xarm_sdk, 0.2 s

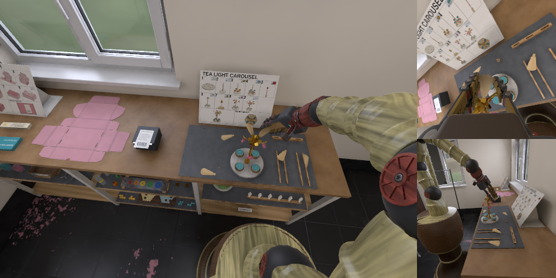R 542 -60 245, 45 27 -86, -41 -79 -46, 36. Base. Camera 47 192 865, 57 1 -82, 2 -100 0
arm.set_servo_cartesian([541.7, -60.2, 245.2, -151.8, -14.0, -34.9])
arm.set_gripper_position(232)
base.move(0.0, 0.0, 0.0)

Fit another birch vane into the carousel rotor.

arm.set_servo_cartesian([537.3, -56.5, 244.8, -151.8, -14.0, -34.9])
arm.set_gripper_position(175)
base.move(0.0, -0.1, 0.0)
